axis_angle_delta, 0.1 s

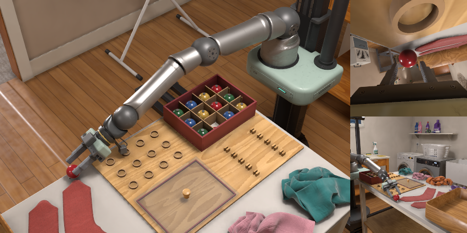R 970 -45 46, 89 -10 -45, 20 96 17, 54. Base. Camera 1362 920 1275, -45 -53 -72, -76 65 -1

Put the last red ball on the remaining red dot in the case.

position: 0.0 0.2 -1.4; rotation: -0.26 -0.96 -0.13 0.1
